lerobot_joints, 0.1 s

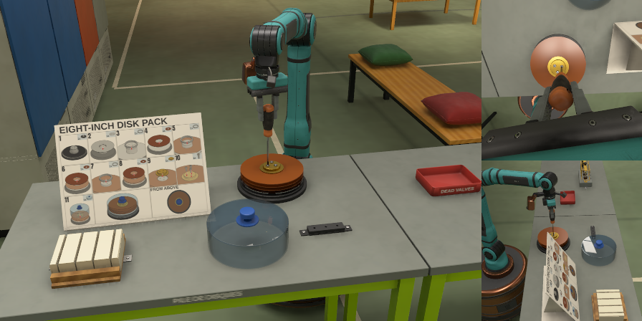R joints 5 -6 91 0 94 146, 590 -49 244, 1 0 -100, 48 -88 1, 32. Base. Camera 1937 138 814, -87 -18 -47, -18 98 -3
{"j1.pos": 5.4, "j2.pos": -5.8, "j3.pos": 90.7, "j4.pos": 0.1, "j5.pos": 94.2, "j6.pos": 146.0, "grip.pos": 30, "forward.pos": 0.0, "left.pos": 0.0, "turn_left.pos": 0.0}

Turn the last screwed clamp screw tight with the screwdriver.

{"j1.pos": 5.4, "j2.pos": -5.5, "j3.pos": 90.7, "j4.pos": 0.2, "j5.pos": 94.5, "j6.pos": 148.0, "grip.pos": 51, "forward.pos": -0.1, "left.pos": -0.1, "turn_left.pos": 0.0}
